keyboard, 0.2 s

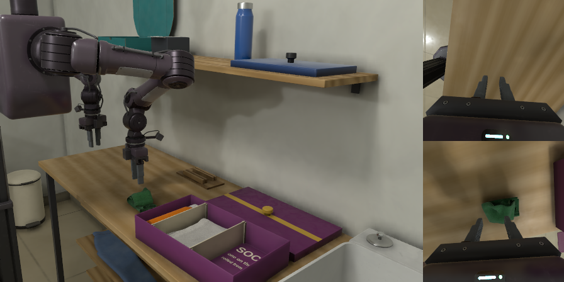R -254 516 1273, 2 100 -3, 50 -4 -86, 49. L -500 487 1592, 0 100 0, 59 0 81, 26. Base. Camera 607, 1 28 96, 100 -2 0

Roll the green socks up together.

R> a3 f7 w2 k4 l2 z2
